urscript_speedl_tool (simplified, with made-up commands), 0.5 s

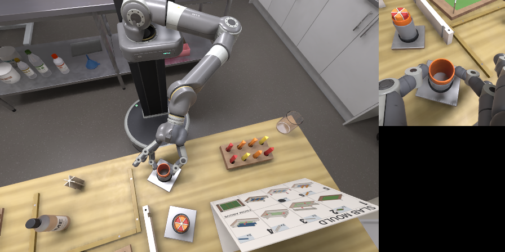R -50 679 182, -21 61 -76, -96 0 26, 46, tips 0 -36 176, 30 100 174, 0 34 178, -30 94 177. Camera 770, 6 88 47, 100 -7 0

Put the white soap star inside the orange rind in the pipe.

speedl(in_tool([0.051, 0.025, -0.026, -0.04, 0.00, 0.04]), a=5)
rq_move(163)
set_thumb([0.000, -0.006, 0.000])
set_index([0.000, 0.033, -0.022])
set_middle([0.000, 0.007, 0.000])
set_ring([0.000, 0.038, -0.022])
